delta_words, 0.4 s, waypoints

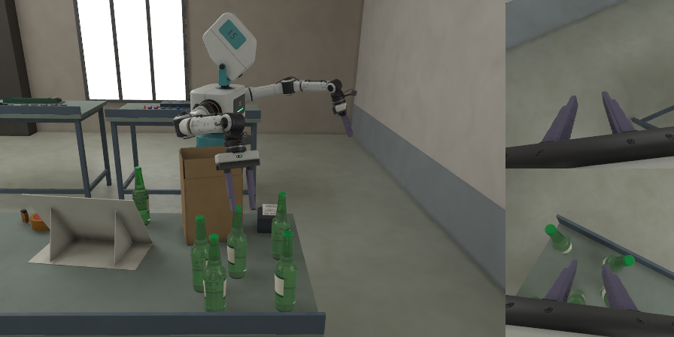R -23 518 1094, 13 92 -37, -94 0 -34, 50. L 517 518 2001, 38 92 -10, -24 0 -97, 50. Base. Camera 1592, 0 34 94, 100 -1 0

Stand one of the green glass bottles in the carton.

R left 1 away 1 tipaway 0 L away 1 tipaway 0 B595500510
